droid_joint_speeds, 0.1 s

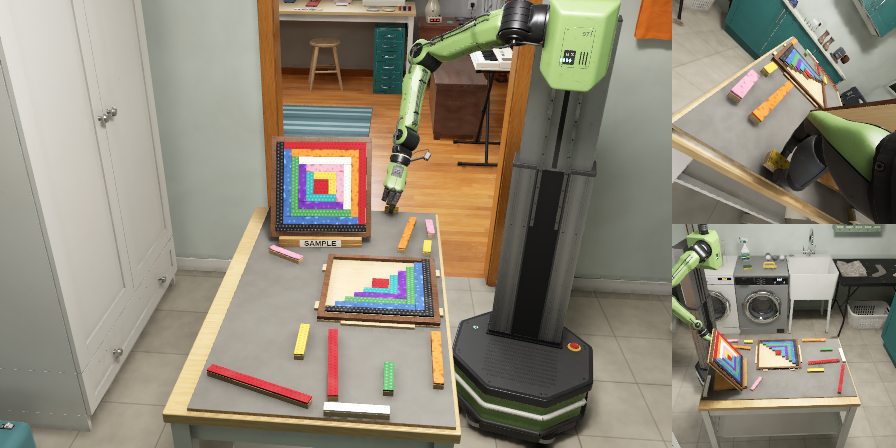R joints -50 56 94 -10 43, 228 -472 34, 1 -20 -98, 99 13 -2, 6, tips 15 32 124, 16 63 125, 6 43 70, -10 40 61. Torso joints 893. Base. Camera 2006 -47 946, -83 -29 -47, -33 95 0

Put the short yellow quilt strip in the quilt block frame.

[-0.36, 0.61, 0.39, -0.34, 0.63, 1.00, 0.000, 0.000, 0.000, 0.000, 0.000, 0.000, 0.000, 0.000, 0.000, 0.000, 0.000, 0.000, -0.001, 0.000, 0.000, 0.00]
